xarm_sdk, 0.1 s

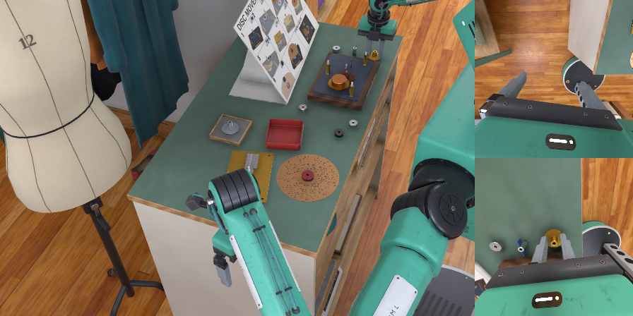R 514 -479 25, -1 0 -100, -98 -20 1, 26. L 348 487 224, 0 0 -100, 0 -100 0, 110. Base. Camera -75 965 1209, 44 -52 -73, -82 -57 -9
right.set_servo_cartesian([514.5, -478.8, 24.6, 179.7, 0.3, -78.6])
right.set_gripper_position(204)
left.set_servo_cartesian([348.2, 487.2, 224.4, 179.9, 0.1, 0.0])
left.set_gripper_position(850)
base.move(0.0, 0.0, 0.0)

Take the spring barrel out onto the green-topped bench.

right.set_servo_cartesian([514.5, -478.6, 35.8, 179.7, 0.3, -78.6])
left.set_servo_cartesian([348.0, 487.3, 224.4, 179.9, 0.1, 0.0])
base.move(0.1, 0.1, 0.0)
